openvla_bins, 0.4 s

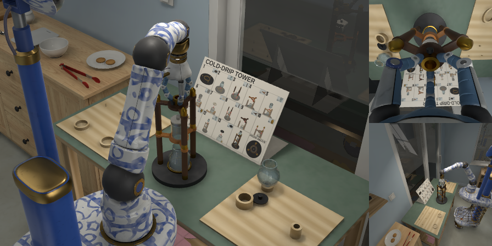R -21 -85 1758, 0 82 57, -25 -56 79, 30, tips 0 -23 145, 20 10 146, -21 11 146. Base. Camera 1256, -1 -82 -57

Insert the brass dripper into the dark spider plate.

128 129 129 128 128 128 28 128 128 128 128 128 128 128 128 128 128 128 128
